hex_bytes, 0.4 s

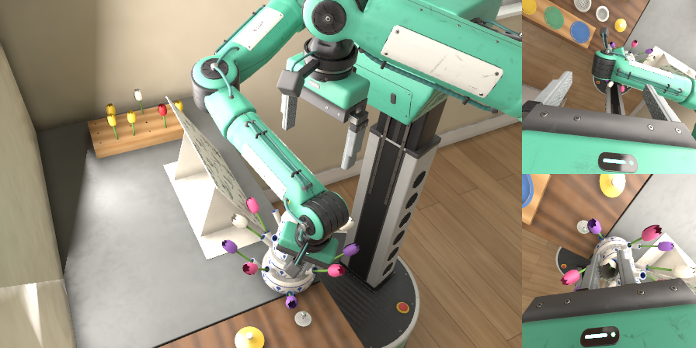R 91 835 596, -16 97 16, -94 -20 28, 25. L 93 443 544, -1 100 0, -68 -1 73, 110. Base. Camera 1862, 1 69 73, 100 -2 0

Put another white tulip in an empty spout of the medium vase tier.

75D7F590D800800800C79800800800800800800000800800800
